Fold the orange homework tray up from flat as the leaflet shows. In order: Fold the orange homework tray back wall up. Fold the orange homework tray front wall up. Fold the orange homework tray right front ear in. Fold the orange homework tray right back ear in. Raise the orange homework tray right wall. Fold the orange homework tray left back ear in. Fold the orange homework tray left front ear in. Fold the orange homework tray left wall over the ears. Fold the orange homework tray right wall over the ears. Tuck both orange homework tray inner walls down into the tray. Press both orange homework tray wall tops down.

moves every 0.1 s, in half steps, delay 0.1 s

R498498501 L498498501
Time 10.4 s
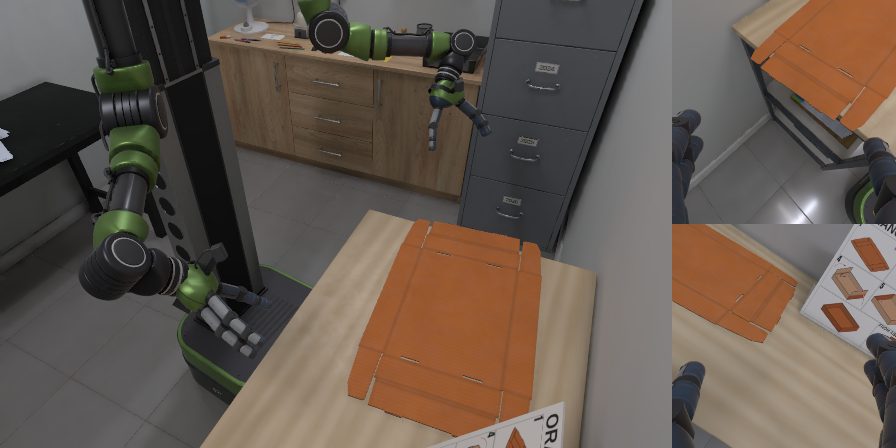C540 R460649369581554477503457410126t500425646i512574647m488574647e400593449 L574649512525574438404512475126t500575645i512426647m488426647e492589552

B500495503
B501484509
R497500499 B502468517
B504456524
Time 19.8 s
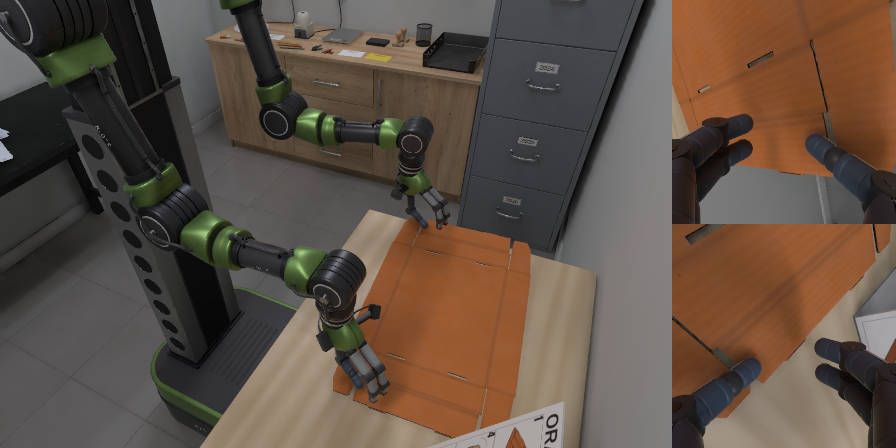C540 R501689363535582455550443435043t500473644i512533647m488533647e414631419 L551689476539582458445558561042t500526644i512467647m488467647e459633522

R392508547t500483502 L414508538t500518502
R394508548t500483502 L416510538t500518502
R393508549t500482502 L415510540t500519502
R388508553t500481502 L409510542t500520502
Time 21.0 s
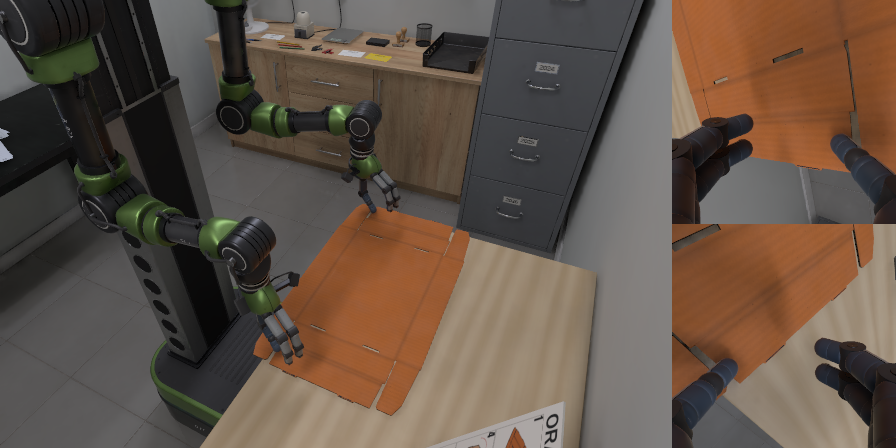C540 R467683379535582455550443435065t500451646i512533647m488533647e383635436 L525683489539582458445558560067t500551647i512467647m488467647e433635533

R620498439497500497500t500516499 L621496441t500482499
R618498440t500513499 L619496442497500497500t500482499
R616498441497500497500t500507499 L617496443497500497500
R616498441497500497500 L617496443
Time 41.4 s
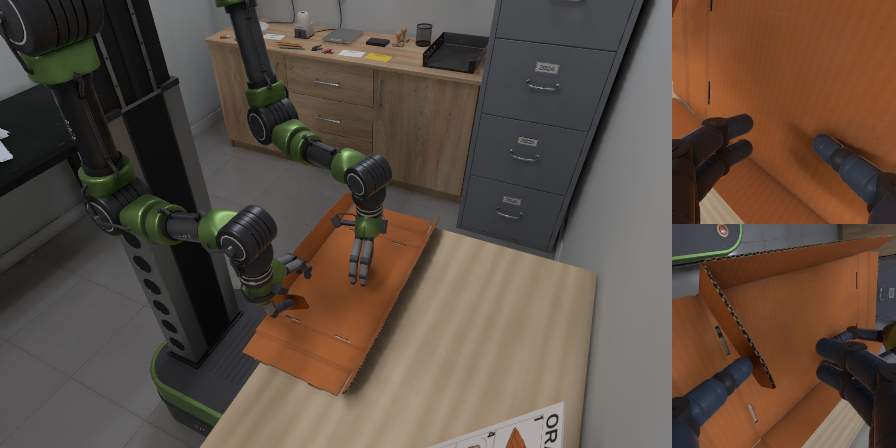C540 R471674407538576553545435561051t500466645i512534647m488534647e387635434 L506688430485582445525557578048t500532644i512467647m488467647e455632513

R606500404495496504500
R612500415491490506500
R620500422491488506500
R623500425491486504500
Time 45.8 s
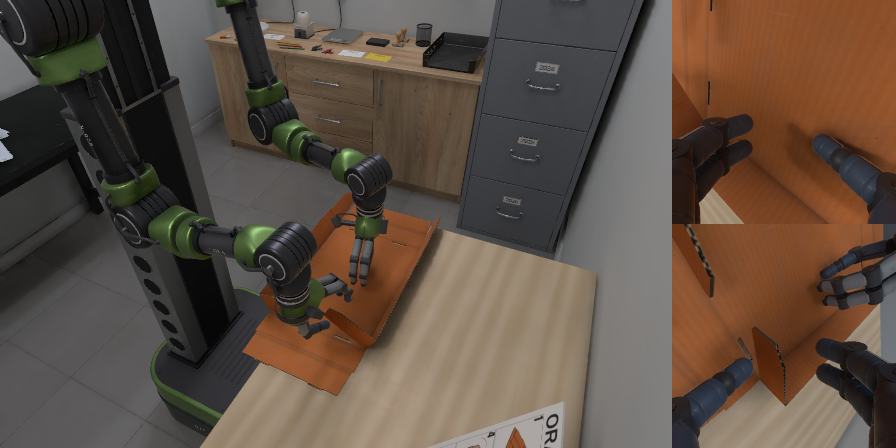C540 R487674394547577543557436552050t500466645i512534647m488534647e400634426 L506688430484582445525557579047t500532644i512467647m488467647e455632513

R369508517498548505500
R374516520497550508500
R380528522495548509500
R388556516495548515500
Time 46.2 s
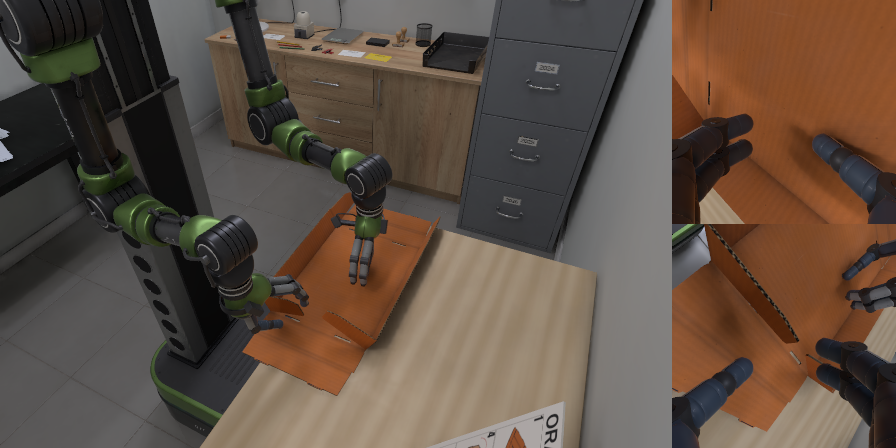C540 R465675395555579529570438536050t500466645i512534647m488534647e381634439 L506688430484582445525557578048t500532644i512467647m488467647e455632513

R402582509493544520500
R434604502496534517500
R470606499496524512500
R518578484
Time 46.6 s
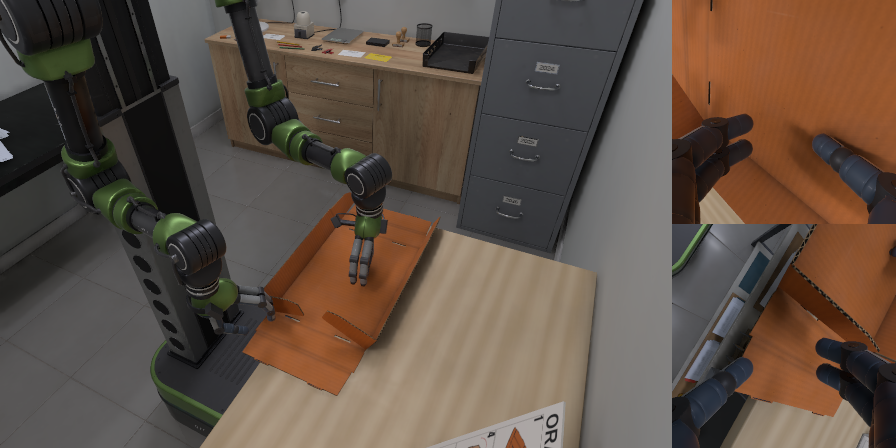C540 R448686397553584513582446519050t500466645i512534647m488534647e369631450 L506688430485582445525557578048t500532644i512467647m488467647e455632513

R550538474499506503500
R548482475499496498500
R528440489502490493500
R509416507503484490500
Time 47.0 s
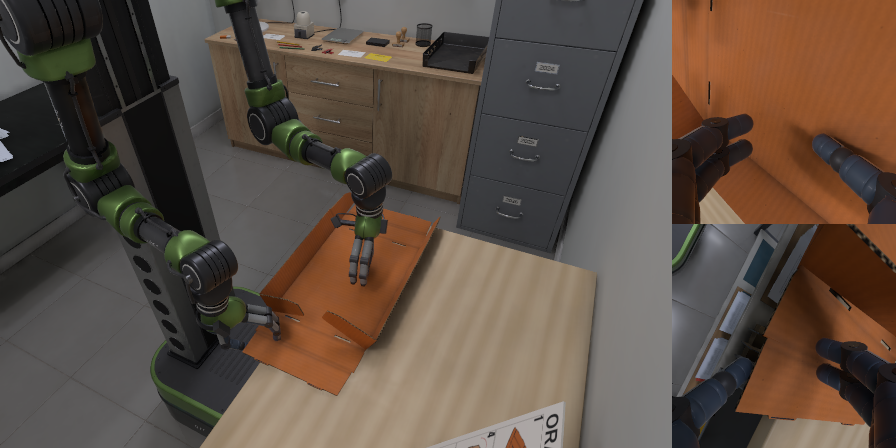C540 R452694394552585510584447515051t500466645i512534647m488534647e373632446 L506688430485582445525557578047t500532644i512467647m488467647e455632513

R507408519503482486500
R512410530503484486500t500502500
R518416536503490486500
R533424541504504483500t500503500
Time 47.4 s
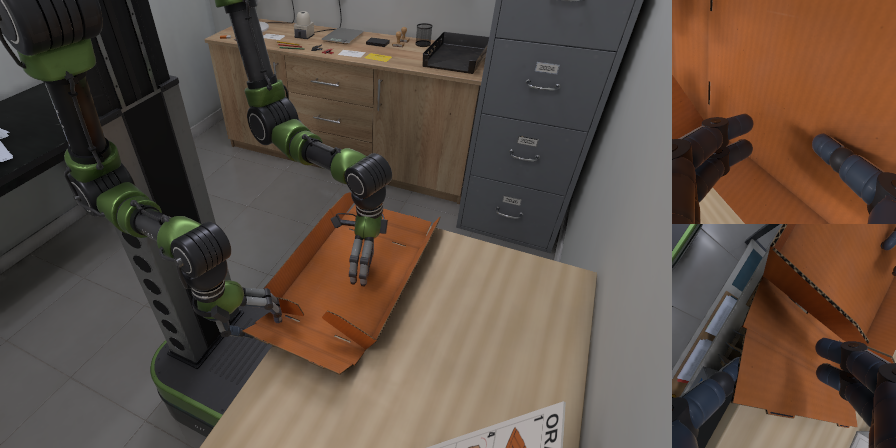C540 R454681396556581515579442521053t500464645i512534647m488534647e372632448 L506688430485582445525557578048t500532644i512467647m488467647e455632513

R548432539505516481500
R565448539505528481500t500504500
R575462537504536483500t500505500
R584474538503540486500
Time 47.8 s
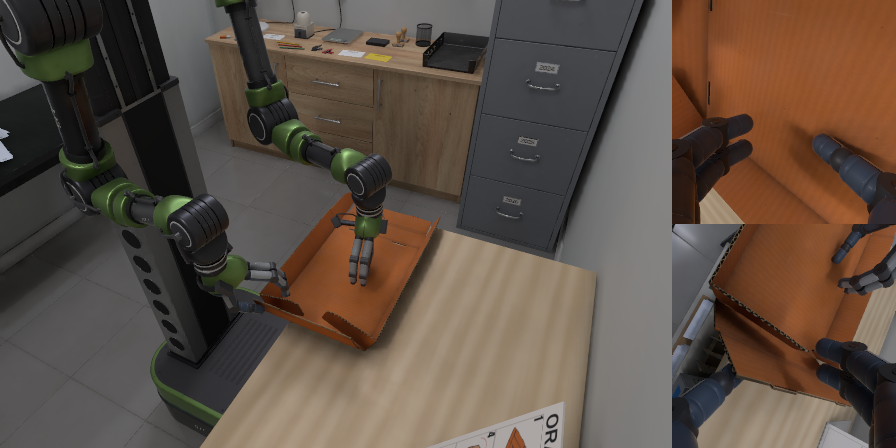C540 R460670401565575513574434515053t500464646i512534647m488534647e369631447 L506688430485582445525557578048t500532644i512467647m488467647e455632513

R580480535502538488500t500504500
R560488528501528491500
hold
hold
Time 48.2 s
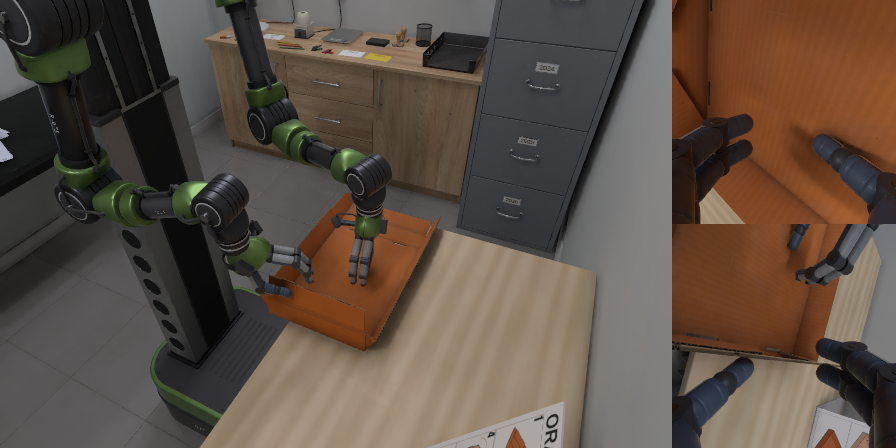C540 R472666406571571499571429500050t500467646i512534647m488534647e369632441 L506688430485582445525557578048t500532644i512467647m488467647e455632513

hold
Rt500501500
R503500501502500499500
hold
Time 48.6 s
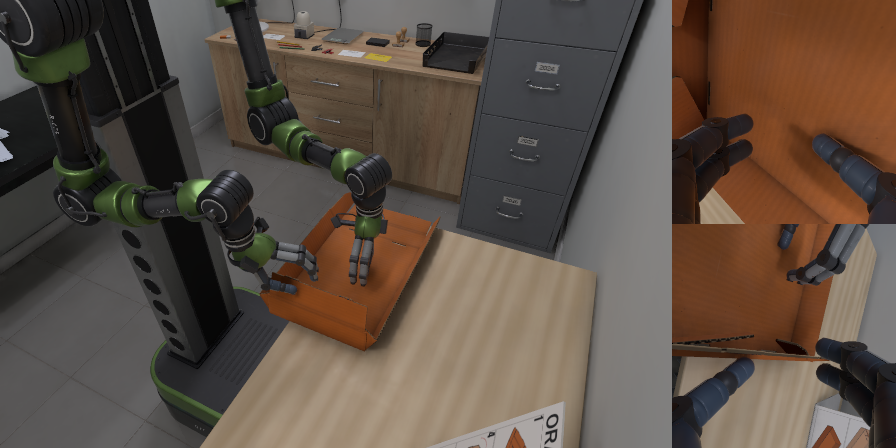C540 R474665407571570498570428498050t500467646i512534647m488534647e369632441 L506688430485582445525557578048t500532644i512467647m488467647e455632513

hold
Rt500500499
hold
R507496502499502498500
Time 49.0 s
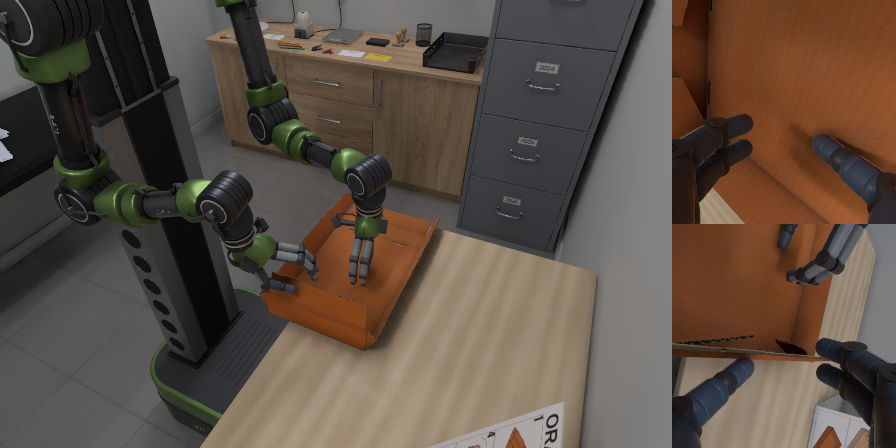C540 R474665407572570498570428497050t500467645i512534647m488534647e369632441 L506688430485582445525557578048t500532644i512467647m488467647e455632513

R524470495499512492500
R546446486499524487500t500499500
R582460478500530494500t500499501
R611492471501532504500t500498501i500501500m500501500
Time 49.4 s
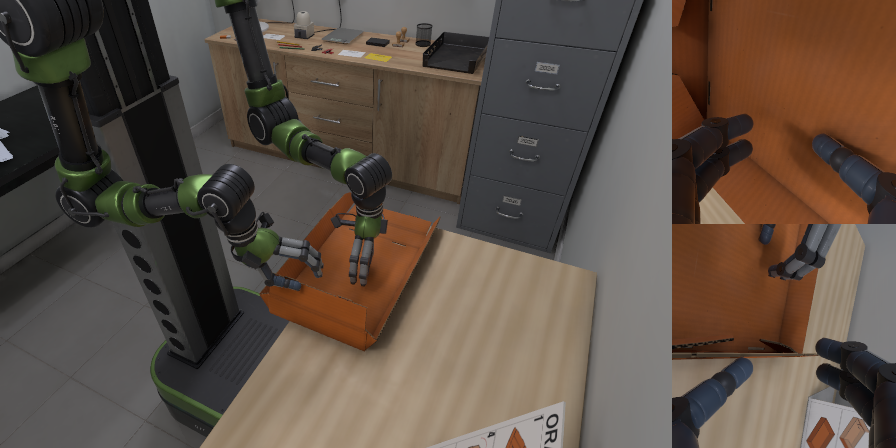C540 R478660406574567492566425493051t500466645i512534647m488534647e370632440 L506688430485582445525557578048t500532644i512467647m488467647e455632513

R629518468502532510500t500498501
R635530466503532514500t500498500i500502500m500502500
R622548471505532517500 L494532511
R605568478507534523500 L494528511
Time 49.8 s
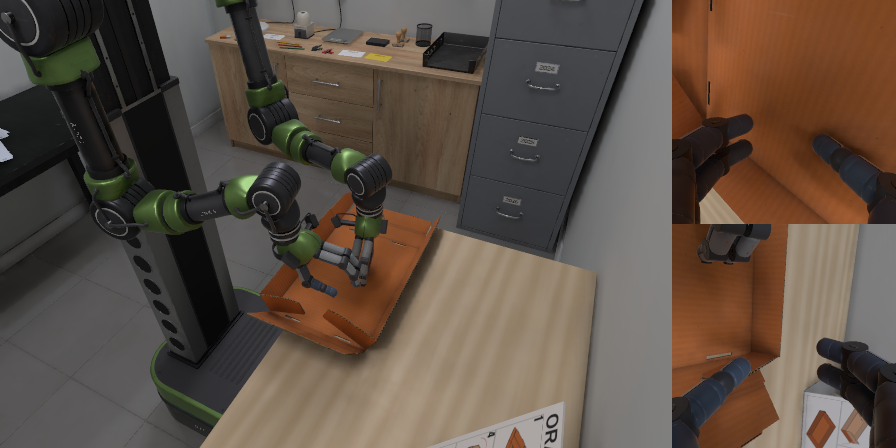C540 R497663400568570480567429480054t500464646i512535646m488535646e389635432 L506688430484582445525557578047t500532644i512467647m488467647e455632513

R581592487512534530500 L494494511
R561604497513530533500 L502454516
R543602511516520535500 L533438541499504503500
R530590521516508535500 L569438565494506502500t500522498
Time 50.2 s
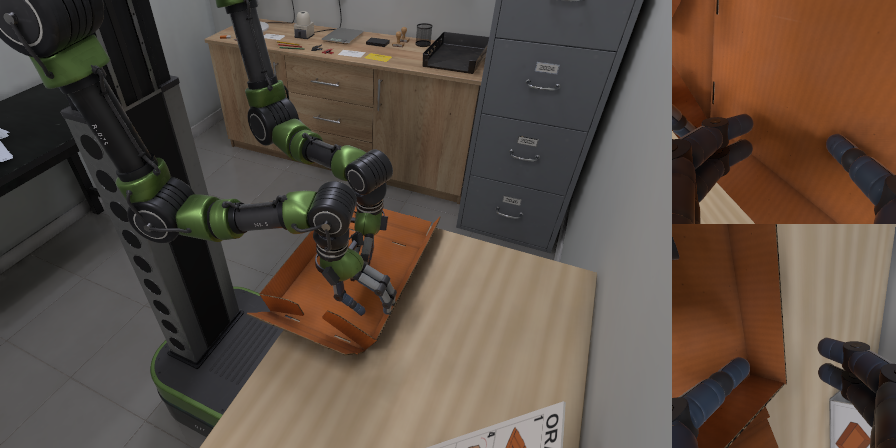C540 R510678397552581474573442463055t500463646i512535646m488535646e409633427 L506685432484583446524556579068t500553646i512467647m488467647e455633514

R516574519515502526500 L595444583494510502500t500491501
R506560510509500518500 L605450592494510502500t500474502
R499538503506500509500 L613460589496512500500t500472501
R498522501 L619468582497512499500t500481500
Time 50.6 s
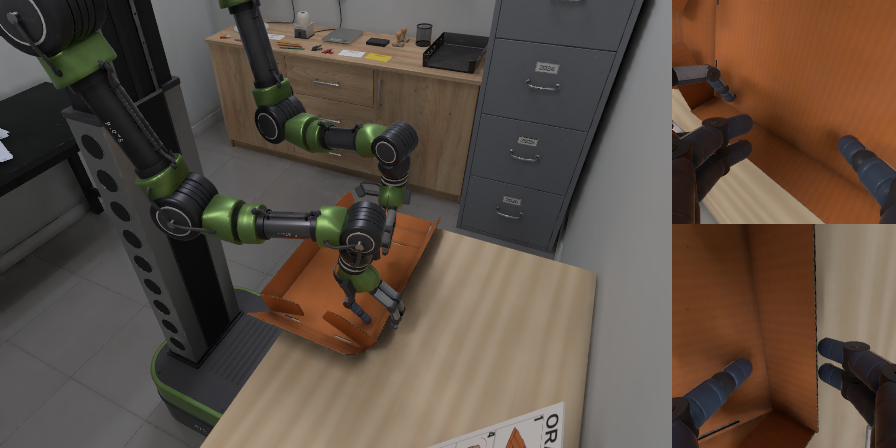C540 R513689400539590479579456458052t500467644i512535646m488535646e421629424 L521676444480581444527559576064t500548646i512467647m488467647e459632515

R499516498 L629482569500512500500
Rt500492502 L639492557504510499500
R501514497t500491502 L642502549506510498500
Rt500490503 L635508541505510496500
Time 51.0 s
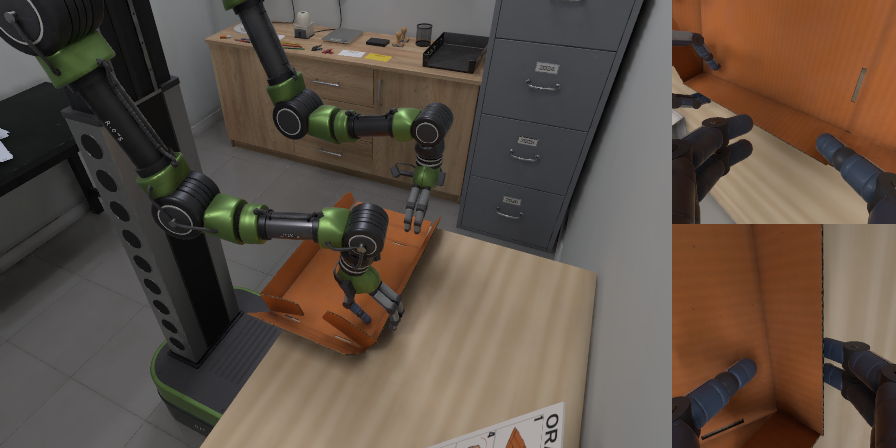C540 R513689400537591480580458457049t500469644i512535646m488535646e423629424 L542673455476580445532560573051t500535646i512467647m488467647e471628513

Rt500489503 L597506528505508496500
Rt500488503 L553504515
Rt500487503
Rt500486502
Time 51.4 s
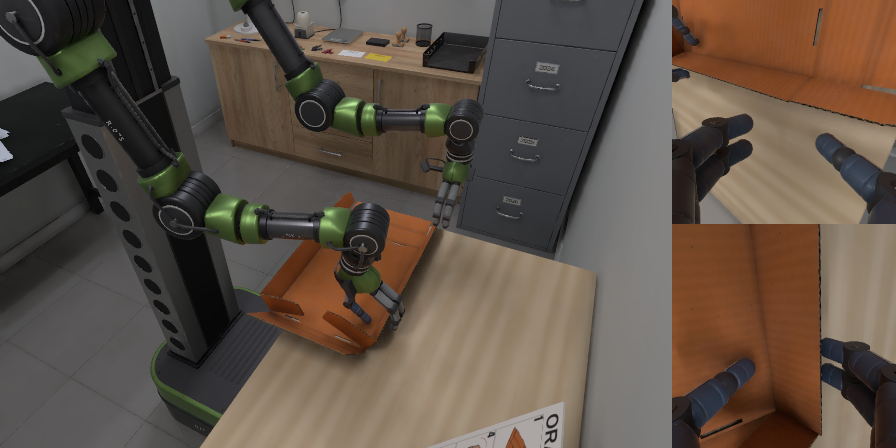C540 R513689400537591480580458457050t500468645i512535646m488535646e423629424 L557674460475582448536558573050t500535646i512467647m488467647e485622510

Rt500486502
Rt500485502
Rt500484502
Rt500483502
Rt500483502 L501500497
Rt500482502
hold
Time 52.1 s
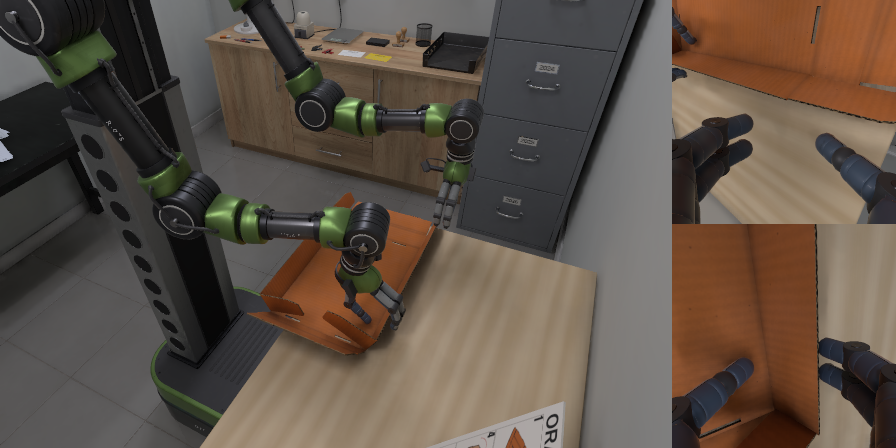C540 R513689400537591480580458457052t500467645i512535646m488535646e423629424 L557674460475582448537557574050t500535646i512467647m488467647e485622510

Rt500481501 L499500498
hold
Rt500481501
Rt500481501
Rt500480501 L499518498
L499550498
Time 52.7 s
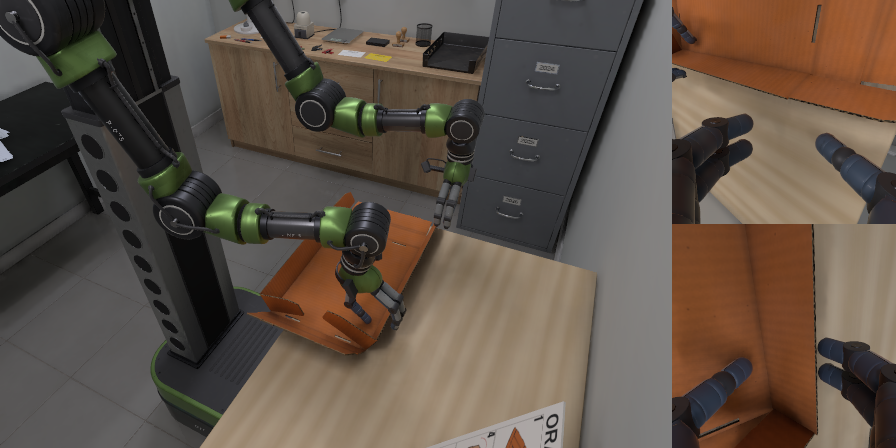C540 R514688400537591480580458457053t500465645i512535646m488535646e423629424 L557674459475582448537557573050t500535646i512467647m488467647e485622510

L489566511
Rt500479501 L469556530
L440524545500496500500
Rt500479501 L413488545498492501500
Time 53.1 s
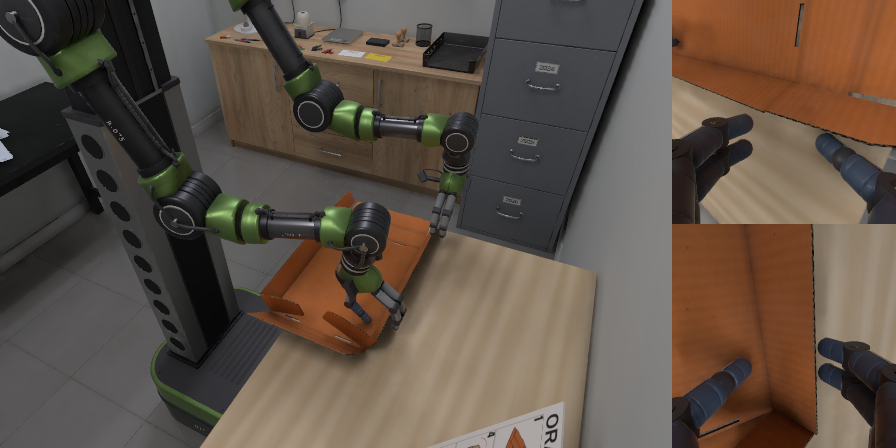C540 R514688400537591480580458457053t500465645i512535646m488535646e423629424 L555683462475582448536557573050t500535646i512467647m488467647e484623511

Rt500479501 L394466525496490501500
L386460494496488501500
Rt500478500 L392466455494486502500
L407480423495486504500t500499499
